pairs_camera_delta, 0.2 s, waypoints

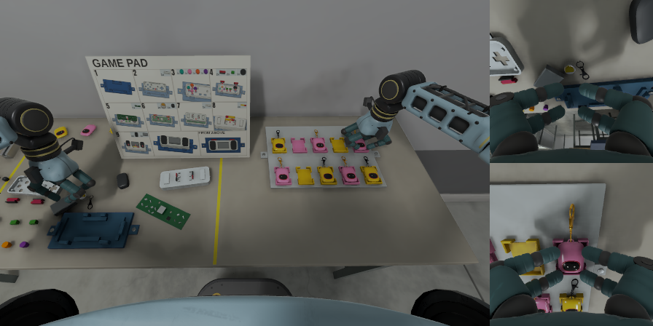R 365 -55 673, 0 56 83, 100 -1 1, 24, tips 18 -21 107, 19 20 108, -19 19 107, -19 -19 107. L -442 89 534, -6 81 58, 99 13 -7, 17, tips 19 17 109, 19 -17 109, -19 -16 110, -19 17 109. Base. Head 0 56. Camera 1317, 0 -56 -83

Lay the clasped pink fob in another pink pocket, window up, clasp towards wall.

R: position x=+0 y=-3 z=-5 grip=+10 thumb thumb_x=+0 thumb_y=-6 thumb_z=+3 index index_x=+0 index_y=+7 index_z=+3 middle middle_x=+0 middle_y=+8 middle_z=+3 ring ring_x=+0 ring_y=-7 ring_z=+3 | L: position x=-3 y=-5 z=+4 rotation rx=-2.6 ry=+6.1 rz=+10.9 grip=+1 index index_x=+0 index_y=+0 index_z=+0 middle middle_x=+0 middle_y=+0 middle_z=+0 ring ring_x=+0 ring_y=+0 ring_z=+0 | base forward=+0 left=+0 turn_left=+0.0 | head pan=-0.1 tilt=-0.1
